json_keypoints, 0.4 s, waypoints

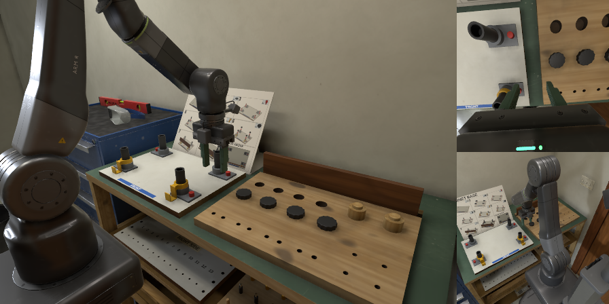R 459 -73 117, 0 0 -100, 3 -100 0, 56. Base. Camera -50 -575 443, 69 61 -37, 65 -76 -4
{"arm": {"points": [459.7, -73.0, 237.4, 458.3, -34.8, 117.5, 460.5, -110.5, 117.3]}, "base": [0.0, 0.0, 0.000]}

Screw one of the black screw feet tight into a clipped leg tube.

{"arm": {"points": [499.8, -143.4, 197.0, 497.9, -105.8, 77.0, 501.4, -181.4, 77.1]}, "base": [-0.1, -0.1, 0.000]}
